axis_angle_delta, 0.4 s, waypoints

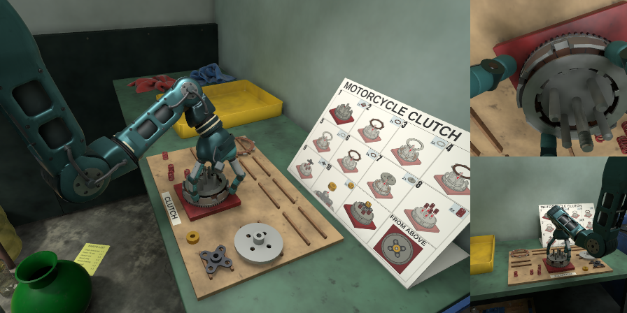R 390 -132 70, 0 0 -100, -13 99 0, 102, tips 0 -41 153, 55 32 155, -63 37 154. Base. Camera -96 -453 546, 73 40 -56, 49 -87 1

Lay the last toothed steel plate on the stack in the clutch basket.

position: 0.0 0.0 0.0; rotation: -0.50 0.86 -0.11 0.3; gripper: 10.4; thumb: 0.0 0.0 0.0; index: 0.5 0.3 0.1; middle: 0.0 -0.1 0.3
